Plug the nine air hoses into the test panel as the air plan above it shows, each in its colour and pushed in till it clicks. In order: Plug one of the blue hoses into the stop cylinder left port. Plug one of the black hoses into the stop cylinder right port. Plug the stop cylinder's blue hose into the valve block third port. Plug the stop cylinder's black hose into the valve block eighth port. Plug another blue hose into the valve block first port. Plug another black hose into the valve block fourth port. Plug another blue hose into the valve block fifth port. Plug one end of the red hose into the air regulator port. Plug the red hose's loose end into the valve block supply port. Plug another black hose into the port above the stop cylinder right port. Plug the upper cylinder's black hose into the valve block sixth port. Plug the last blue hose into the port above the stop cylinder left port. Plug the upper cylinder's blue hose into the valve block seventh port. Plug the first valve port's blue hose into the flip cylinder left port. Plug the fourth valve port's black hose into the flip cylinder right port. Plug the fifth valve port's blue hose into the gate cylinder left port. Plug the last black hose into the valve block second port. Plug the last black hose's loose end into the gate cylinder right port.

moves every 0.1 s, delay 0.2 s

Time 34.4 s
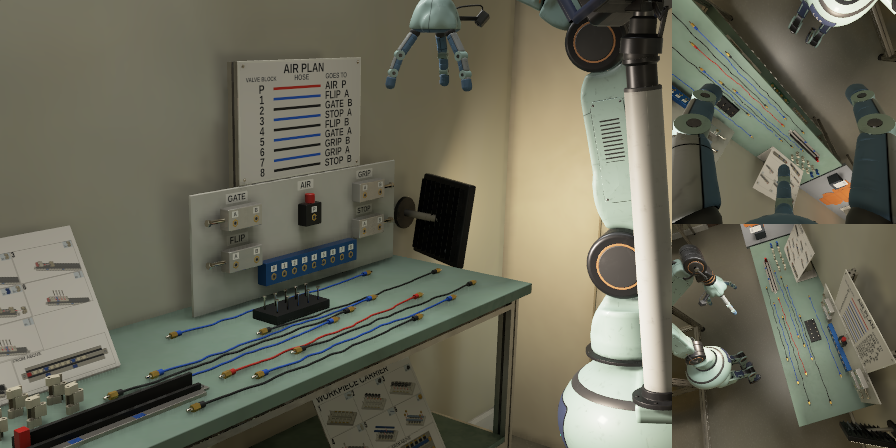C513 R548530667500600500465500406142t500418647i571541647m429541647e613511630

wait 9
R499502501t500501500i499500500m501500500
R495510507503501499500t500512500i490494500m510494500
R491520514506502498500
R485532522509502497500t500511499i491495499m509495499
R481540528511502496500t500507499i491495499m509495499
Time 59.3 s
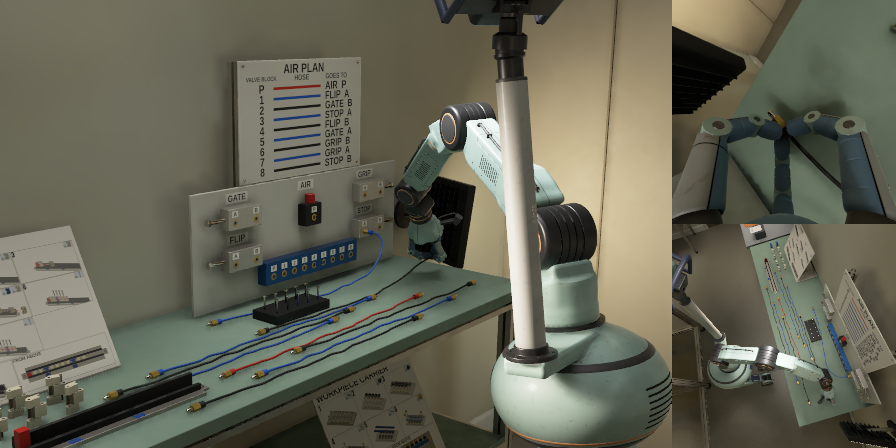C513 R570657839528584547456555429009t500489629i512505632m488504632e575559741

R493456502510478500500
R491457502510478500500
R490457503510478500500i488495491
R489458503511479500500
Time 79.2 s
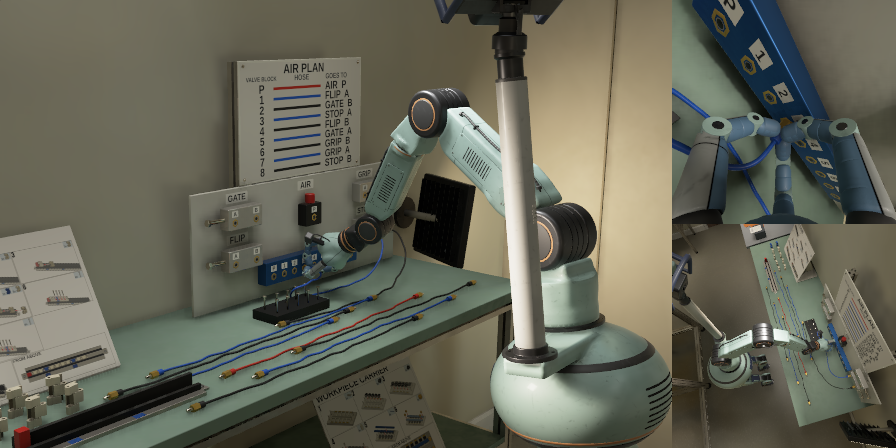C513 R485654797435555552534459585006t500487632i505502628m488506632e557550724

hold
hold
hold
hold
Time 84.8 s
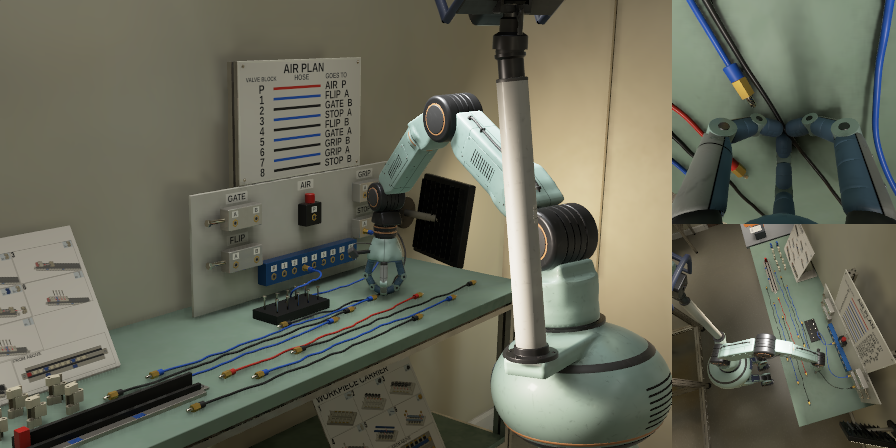C513 R534670792500600500509500600005t500490634i509506634m490505634e565553732

Rt500510494i488493491m510494491
Rm510494492
hold
R500502501
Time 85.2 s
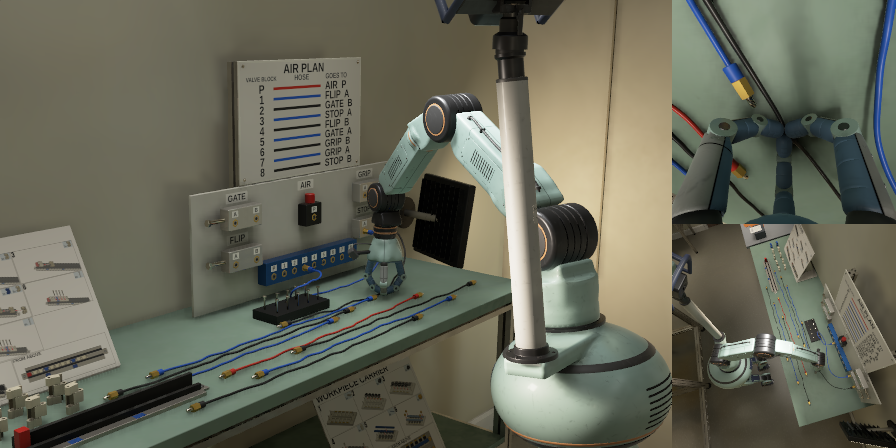C513 R534670792500600500509500600003t500491633i508505633m492505633e565553732

Ri490494493
hold
R500502500
hold
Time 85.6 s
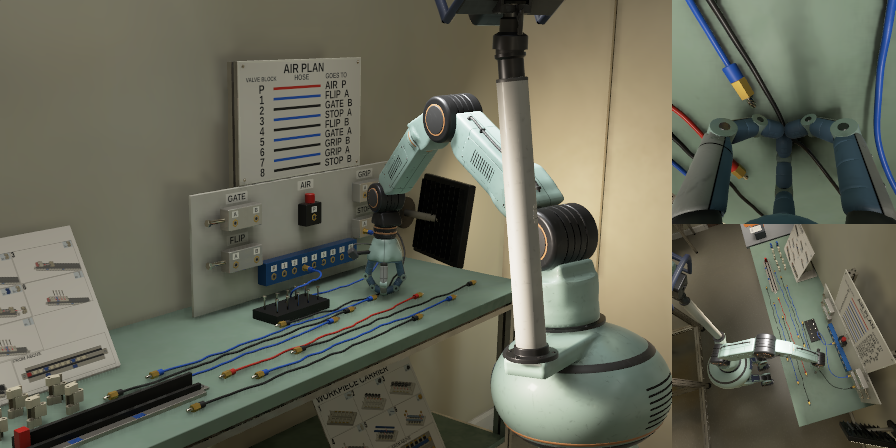C513 R534670792500600500509500600002t500491633i508505633m492505632e565554732

hold
hold
R501500501
R502495503
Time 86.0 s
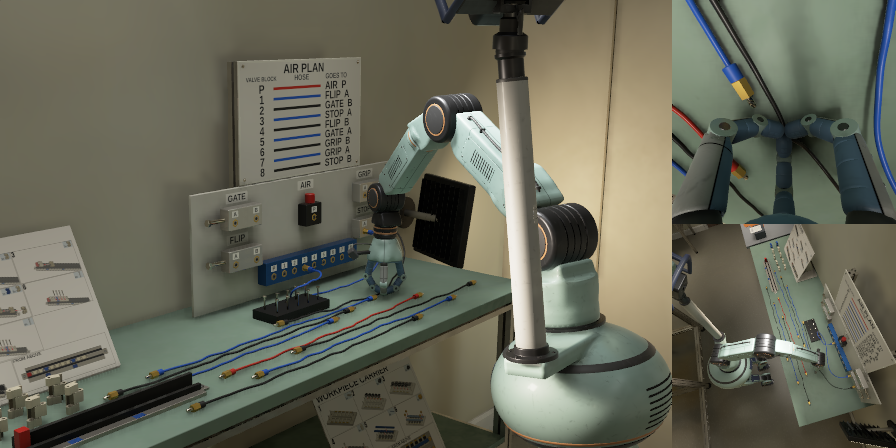C513 R534670792500600500509500600002t500491633i508505633m492505632e565554732

R506490508
R514488517499501500500
R521490525499501499500
R526495531499501499500
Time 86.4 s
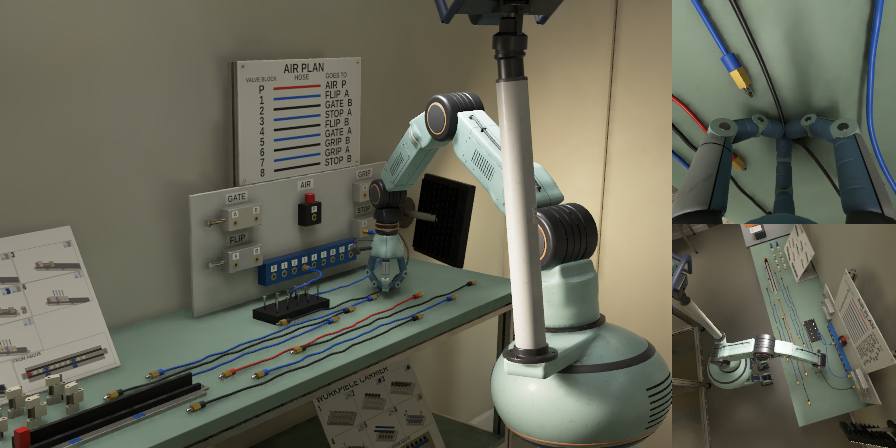C513 R536668794500600500509500600002t500491633i508505633m492504632e566553732

R527499533499501499500
R529501535
R529500535499500500500
R529500534
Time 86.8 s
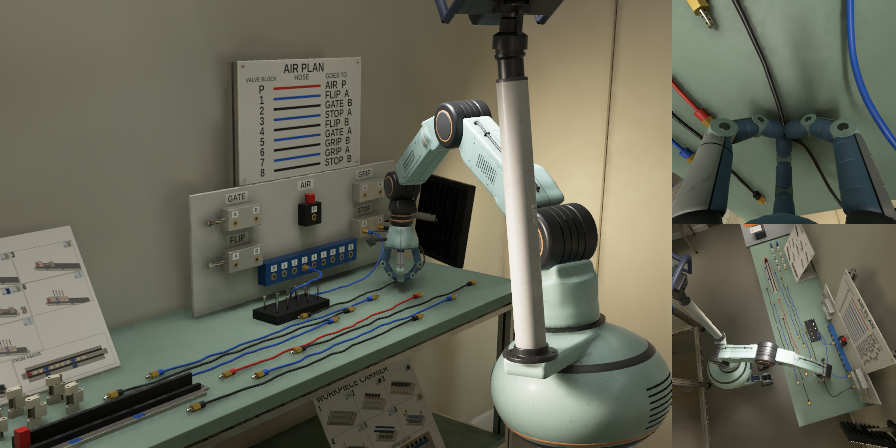C513 R547666808501600498511502599002t500491633i508505633m492504632e571557738

R529501534501500500500
R528501534
R528501534502499500500
R527502532502499501500
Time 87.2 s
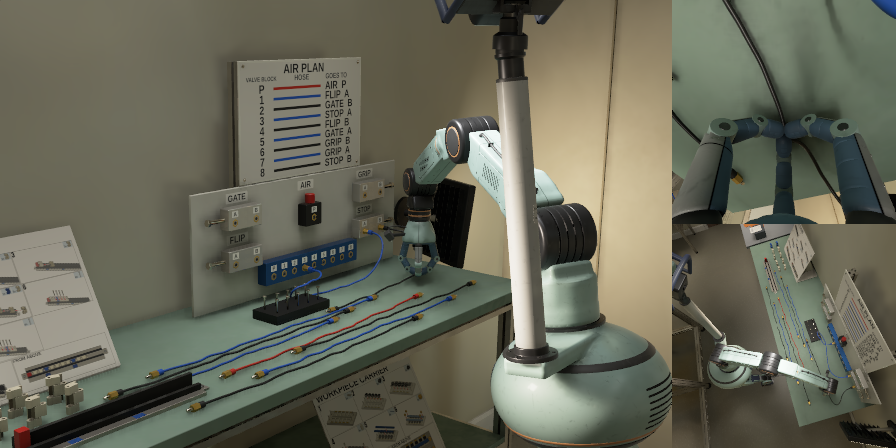C513 R560666822501600497511503599002t500491633i508505633m492504632e578567746

R523504527502499501500t500507495
R515507517
R507508508t500506496i492495494m508496494
R502505503t500496499i501500498m499501498
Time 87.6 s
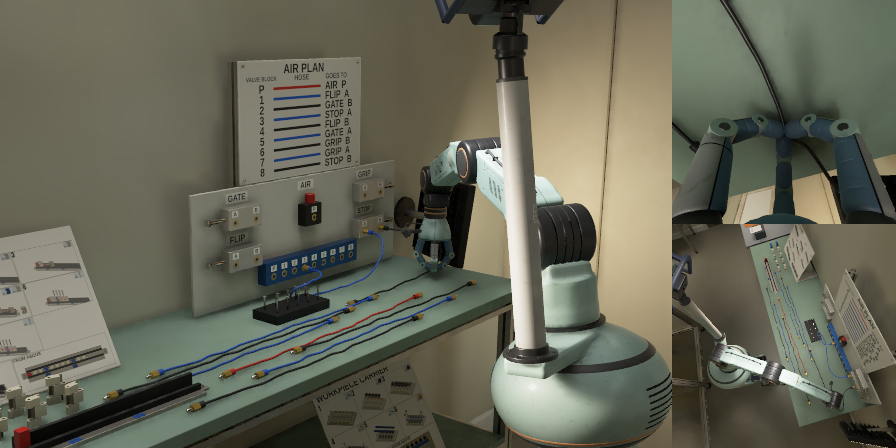C513 R570667835500600499510501600002t500491633i508505633m492504632e585580753

Rt500482501i514508500m486508500
Rt500476502i520511501m480512501
R500499500t500480502i520511502m480512502
R500498500t500490500i511506501m489507501
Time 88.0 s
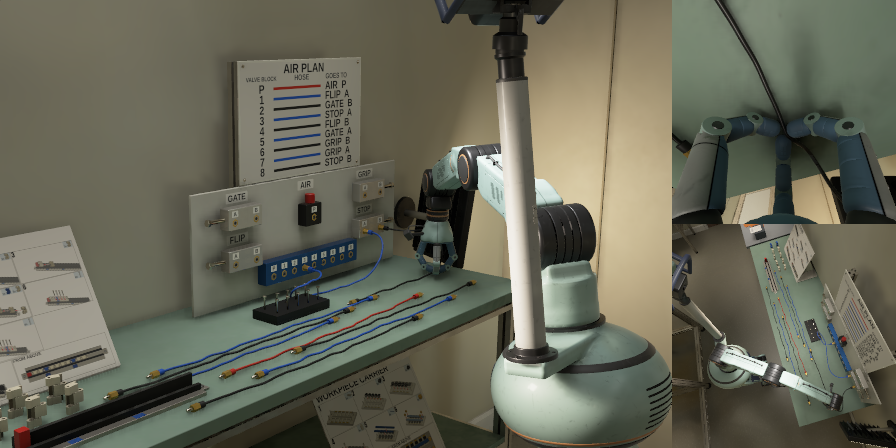C513 R571669836500600500510500600018t500481633i514508632m486507632e586584754

R500498500t500498499
R500497500
R500496500
R500496500
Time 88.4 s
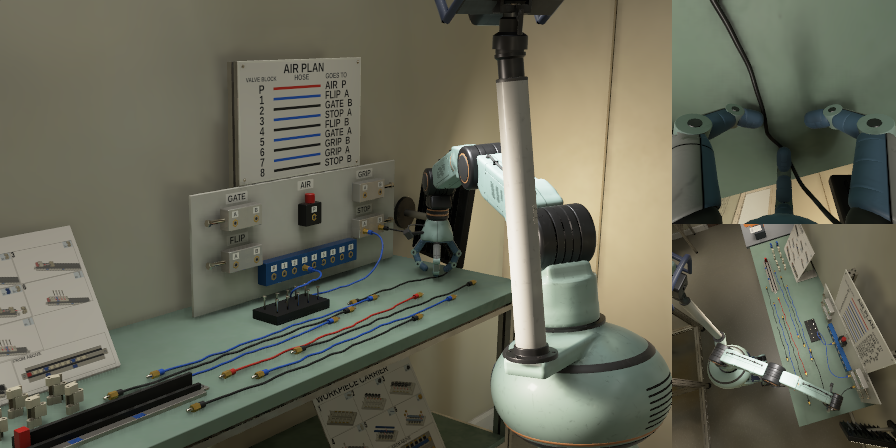C513 R571668836500600500510500600050t500467634i528516634m472517633e586583754

R500496500
R500495500
R500493500
R500493500
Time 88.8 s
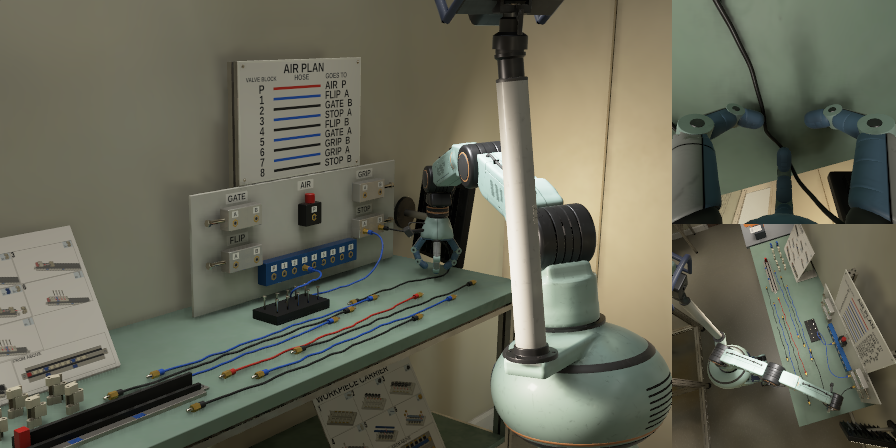C513 R571666836500600500510500600050t500468633i529516634m471517633e586582754

R500491500
R500489500
R500489500
hold
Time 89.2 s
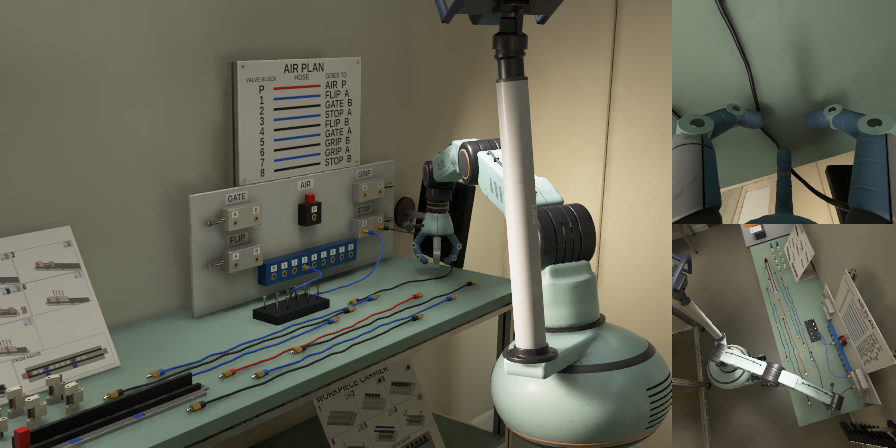C513 R571662836500600500510500600050t500468633i529516634m471517633e586580754

hold
hold
hold
hold
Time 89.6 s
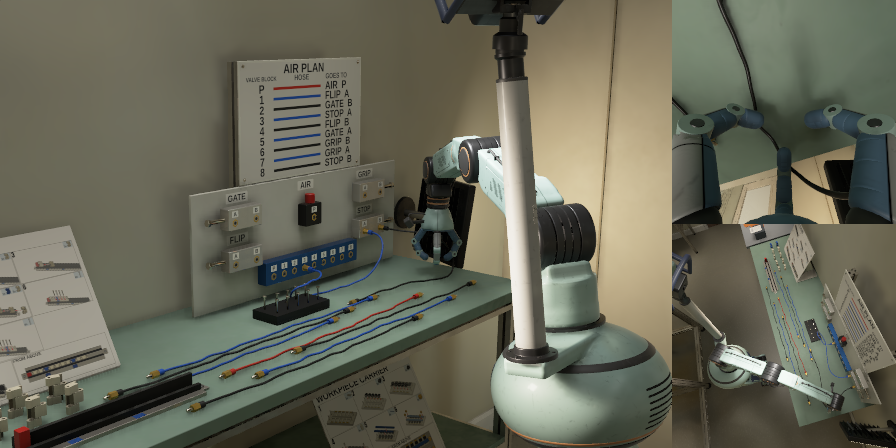C513 R571660836500600500510500600050t500468633i529516634m471517633e587579753

hold
hold
hold
hold
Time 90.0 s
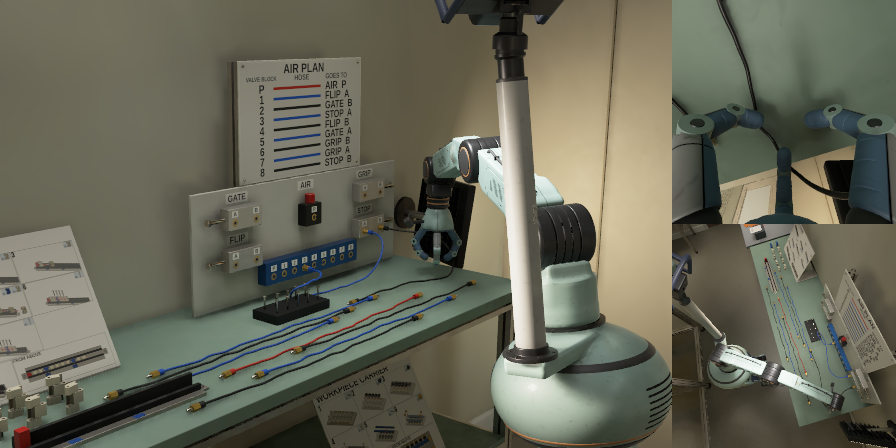C513 R571660836500600500510500600050t500468633i529516634m471517633e587579753

hold
hold
hold
hold
hold
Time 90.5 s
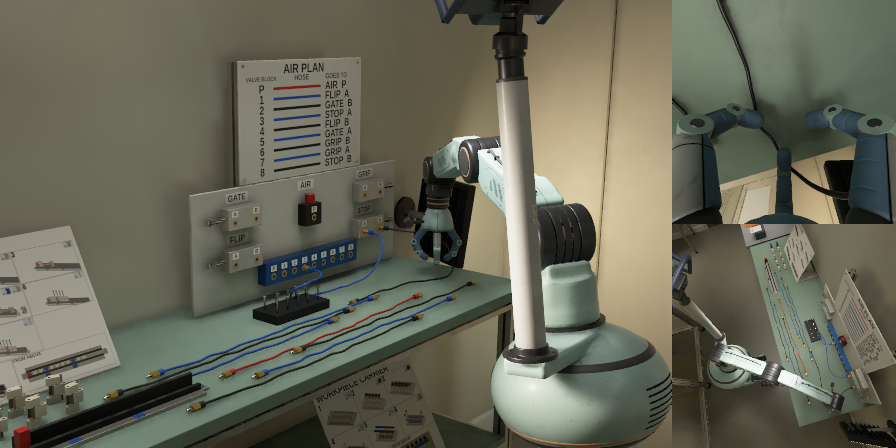C513 R571660836500600500510500600050t500468633i529516634m471517633e587579753

R500489500501503501500t500509499i492495499m509495499
R498477498502507503500t500512499i490494499m511494499
R493465491502511505500
R487459483500513506500t500506500m504497500
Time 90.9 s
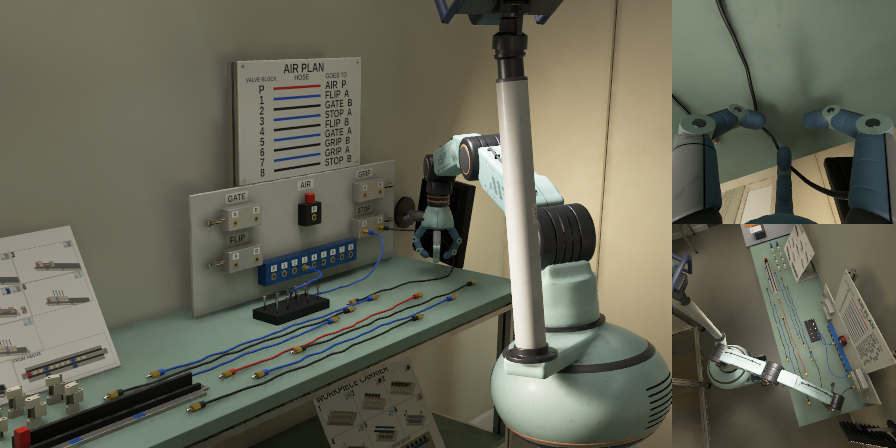C513 R571657836499600501513499599042t500472633i525514633m475515633e587578753

R479457475499512507500t500500499i498499499m501499499
R473461469498511506500t500502499i496498498m503498498
R470470463496510506500t500499499i498499499m502499499
R467477460495509506500t500502499i495498498m505497498
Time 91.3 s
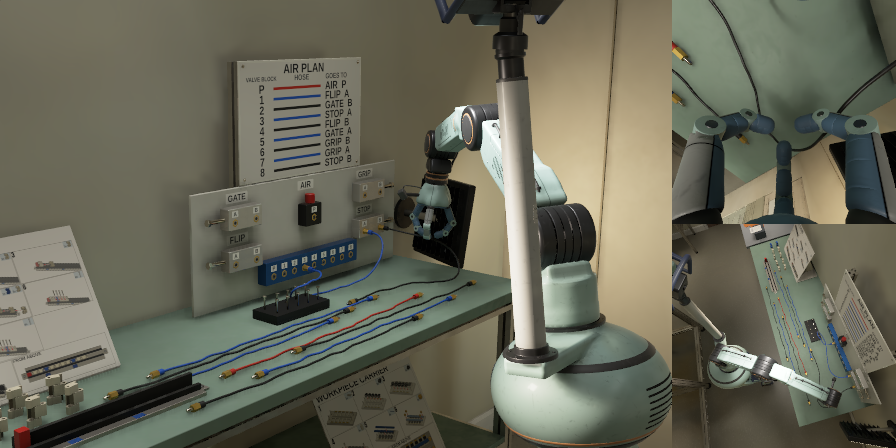C513 R564640828490599502530501595026t500479632i519510632m482511632e586560745

R465484458494508505500t500499501i501501501m499501501
R464491458493508505500t500502500i498499500m502499500
R462497457493508505500t500499501i502501501m498501501
R462502456492507504500t500500501i501500501m499500501
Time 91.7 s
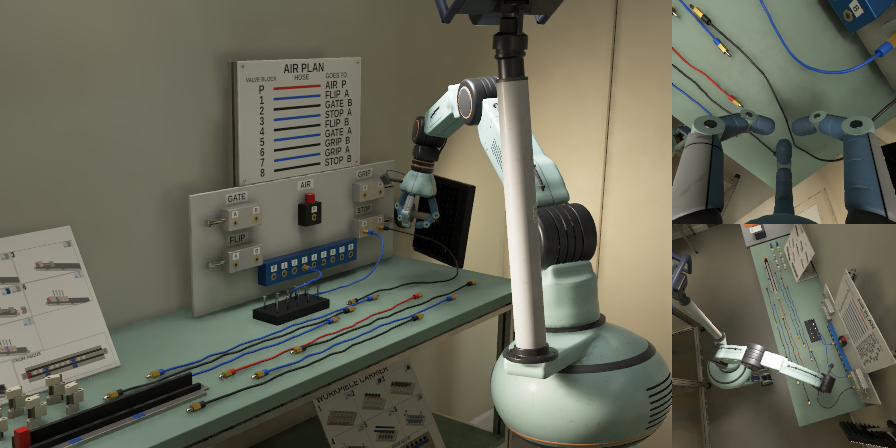C513 R549631810482598498542510590022t500480632i516509631m484509631e582544734

R463509456491507503500t500500501
R465516459490507502500
R467525462489508501500
R469532465488508501500
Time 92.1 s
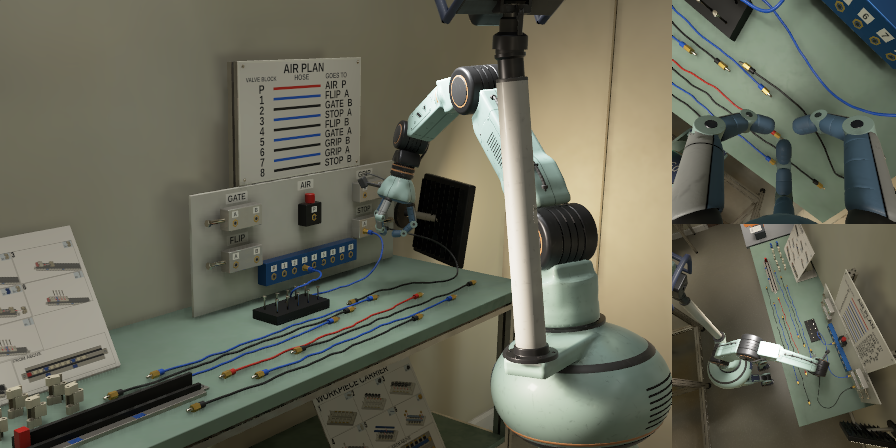C513 R533633791476597489552522583023t500480633i517510632m483509632e577538725

R474535470489508500500
R479534475491507499500
R487526484494504499500
R493518492496502499500
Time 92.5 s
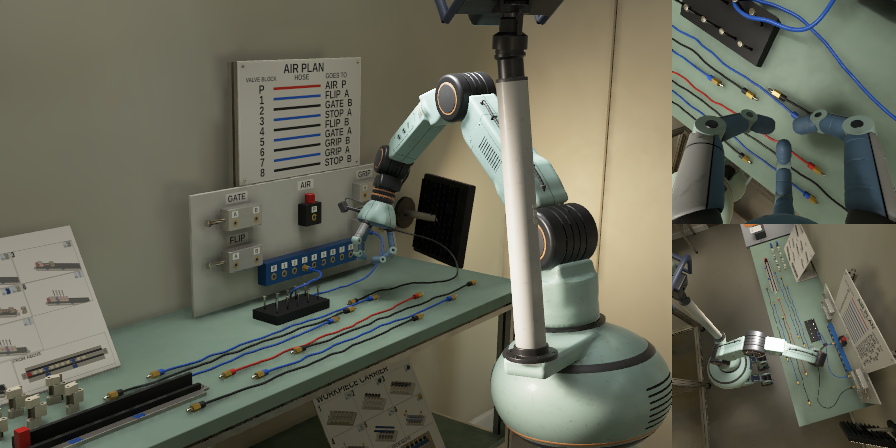C513 R520647776474594477561534571023t500481633i517510633m483509632e571542725

R497509497498501500500
hold
hold
hold
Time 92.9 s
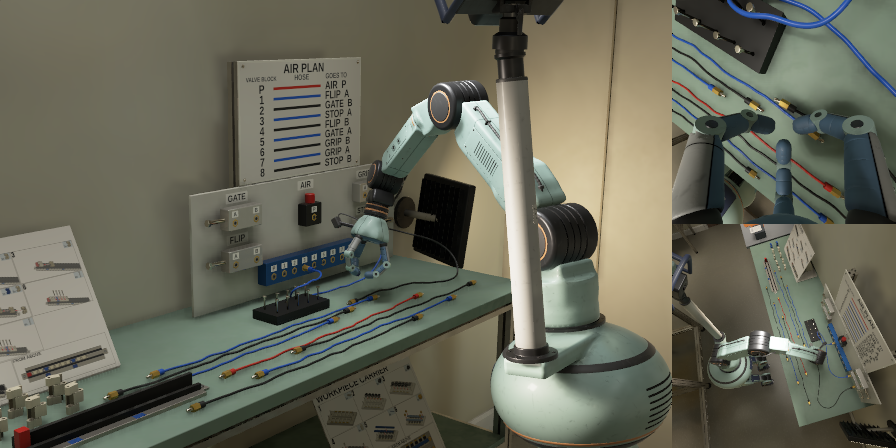C513 R517654773475593473564537568023t500481633i517510633m483509632e567546728

R497509498500497500500
R493520495500495500500
R491527493500493500500
R491528492500494500500
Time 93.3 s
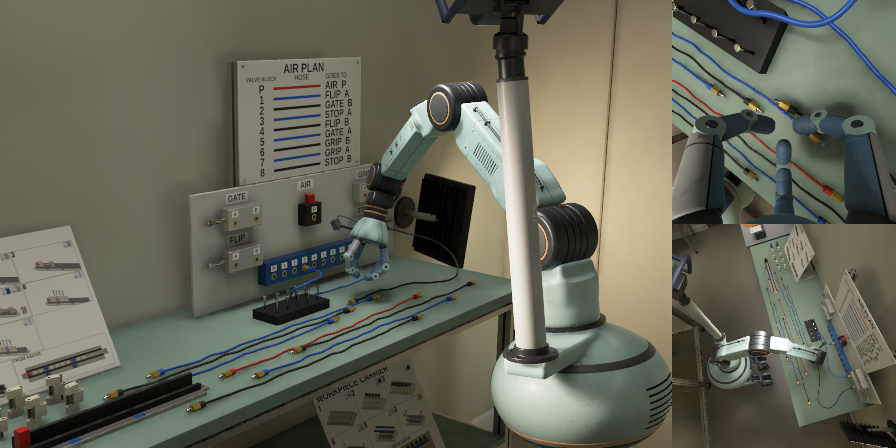C513 R516656772475593472562537569023t500481633i517510633m483509632e566547728

R494522494500496500500
R496513497
R495505501499500501500
R493502505498500502500
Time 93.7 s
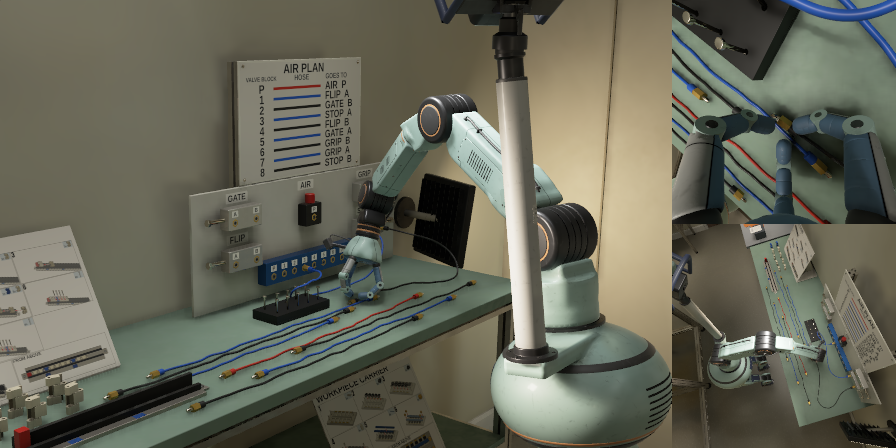C513 R513666770478593470556538573023t500481633i517510633m483509632e562554731

R490500510498500502500
R488500512497500503500
R487500513495500504500
R488500513493500505500
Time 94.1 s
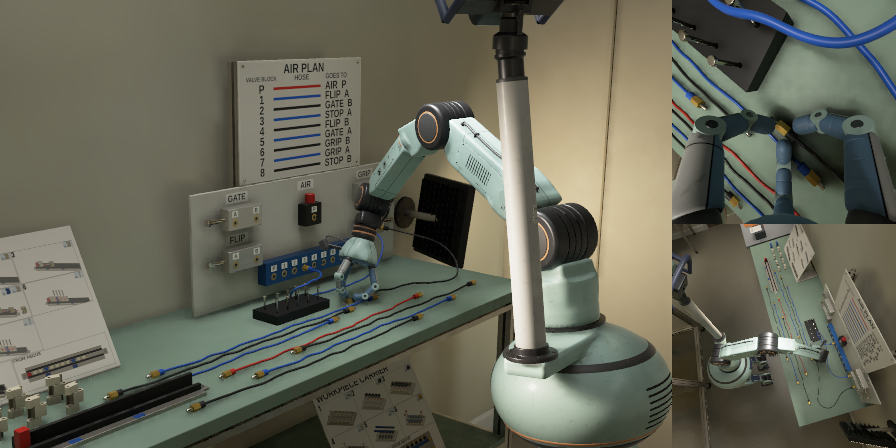C513 R510667772475591467555541572023t500481633i517510633m483509632e561558733

R490499510493500506500
R494499507495500505500
R500500502
R504501499
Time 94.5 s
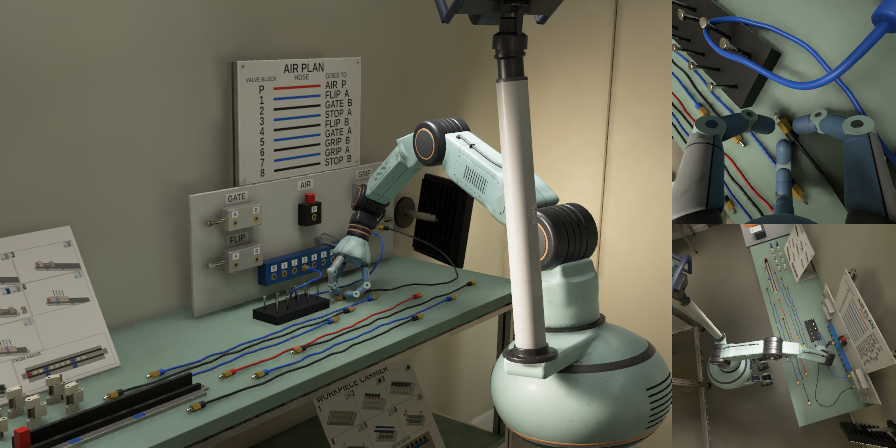C513 R505667777469586459552551568023t500481633i517509633m483509632e560567738

R504500499
hold
R500500500
hold
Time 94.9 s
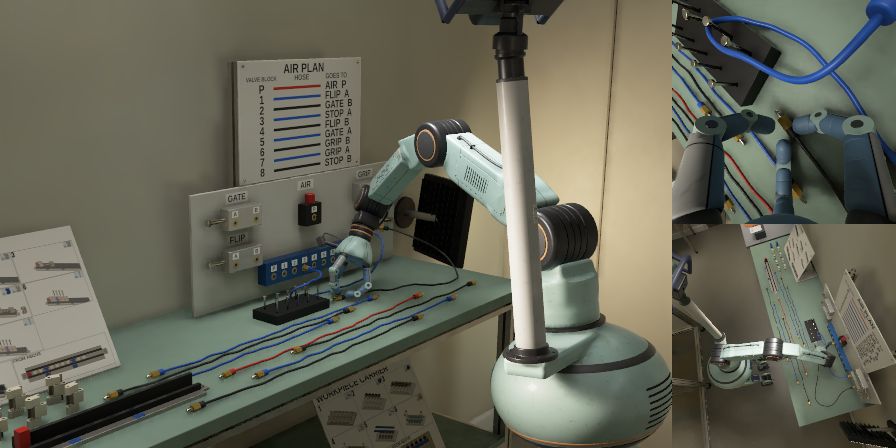C513 R506667777468585458551553568023t500481633i517509633m483509632e561568739

hold
hold
hold
hold
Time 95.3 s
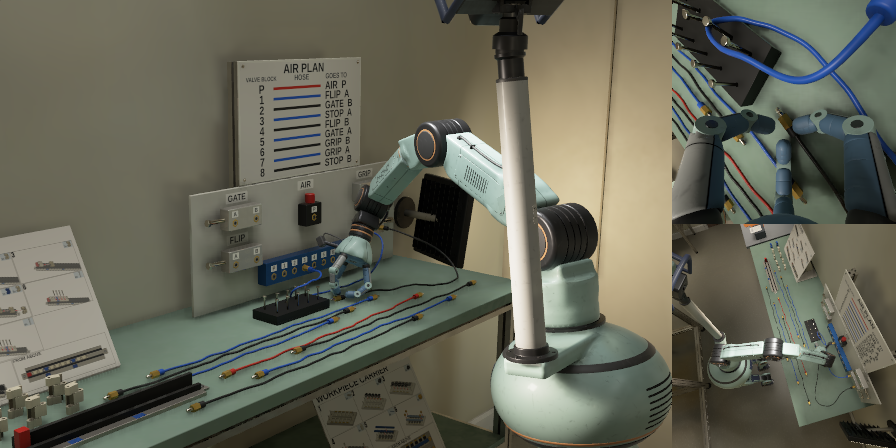C513 R506667777468585458551553568023t500481633i517509633m483509632e561568739

R501503500499508500500
R501506501499516500500
R502506501500519500500
R502506501501517500500t500505500i496498500m504498500
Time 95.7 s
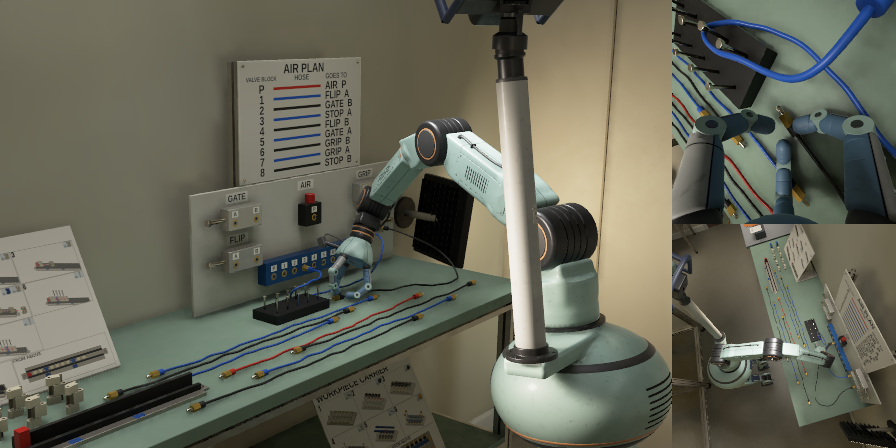C513 R506668777465585460557553563023t500481633i517509633m483509632e562567739

R501505500500511500500
R500504500t500505500i495499501m504499501
R499505500t500499500i495499501m504499501
Ri500502500m504498500
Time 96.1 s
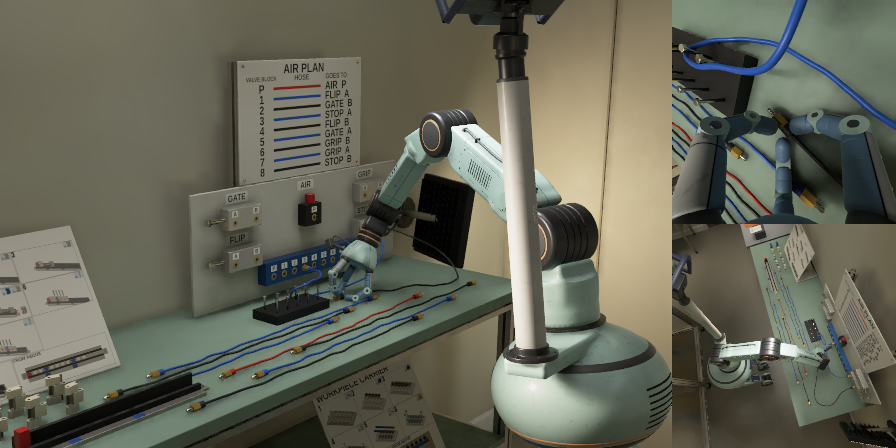C513 R506669778457585468568553550016t500484633i515507632m486507632e564562737

R500506499m505498500
Rt500502499i497500499m502500499
R500501499t500504498i493499497m504500497
R500495500
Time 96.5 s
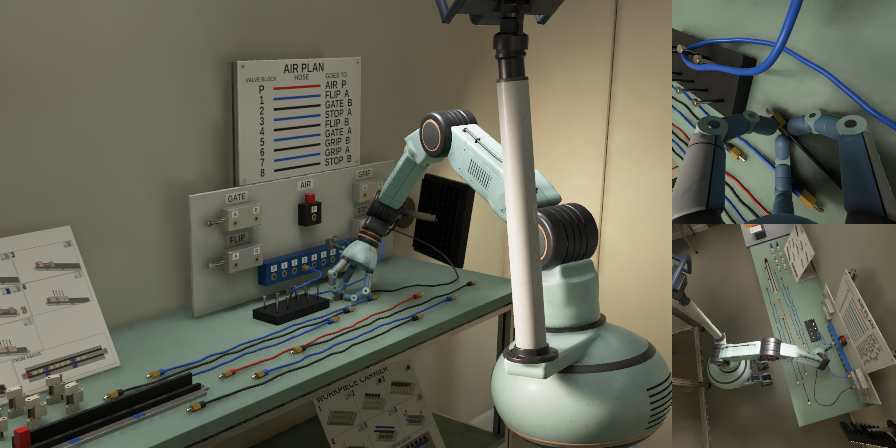C513 R506669778457585469568553550013t500483632i514505632m489505633e564563737

R502487501
R504481503i493498497m505498497
R504481503t500501500i493497496m507498496
R504484503t500502499i492497495
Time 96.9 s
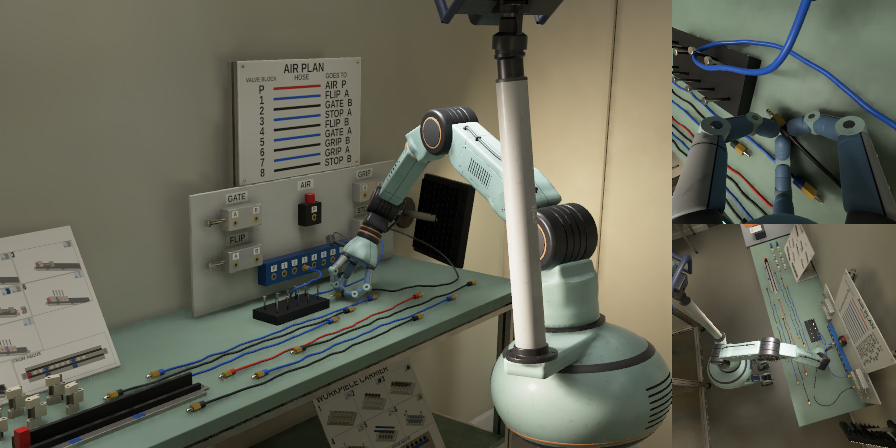C513 R507666778457585468568553550011t500486630i512505632m488505632e564561737

R502490502m509498495
R501497501t500502499i491497494m509498494
Rt500502499i490497493m510497493
Rt500502499i489496493m511497493
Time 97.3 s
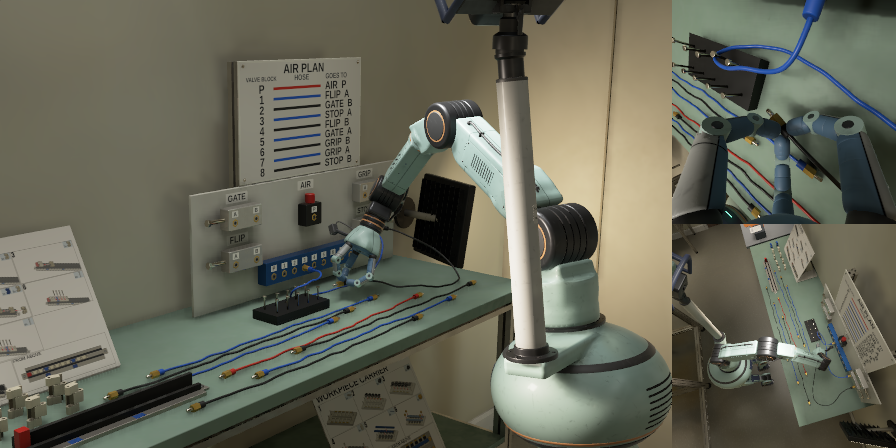C513 R508660779457585468568553550009t500487630i512505632m488504632e566557736

R500500500t500502499i488496492m511497492
R497492502501503503500t500503499i488496491m512496492
R494480506502507507500i487495491m513496491
R494471511502512510500t500504499i486495490
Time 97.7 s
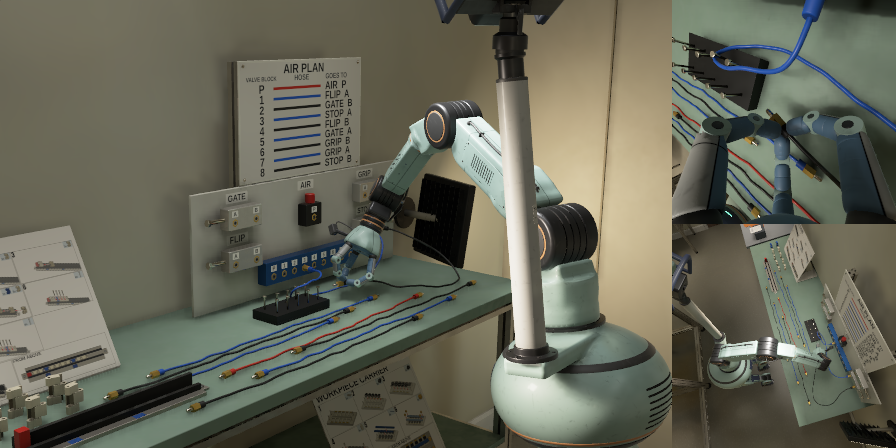C513 R508660779457585468568553550009t500488630i512505632m489504632e566557736

R497466515501516512500m514496490
R507468518500520512500
R519475521500522511500
R522474524501522510500i486495489
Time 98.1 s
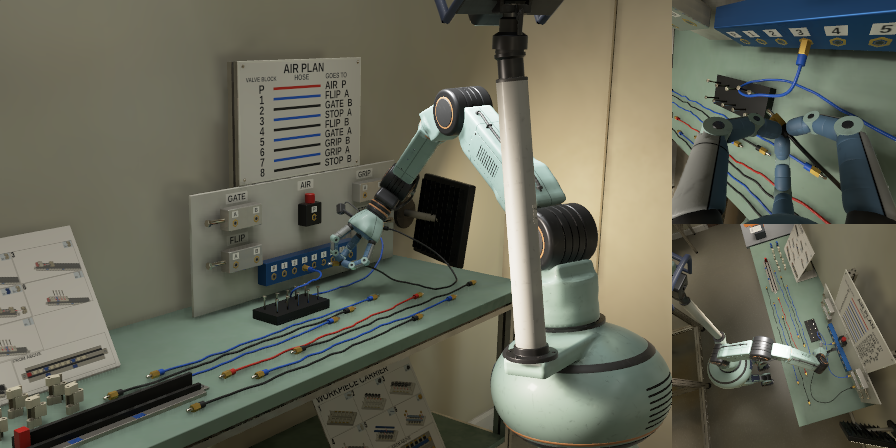C513 R506647785439577481568563538009t500488630i512505633m489504632e570550733

R519468526502521510500
R516467527503522510500
R515471528503522510500
R514485530501522509500
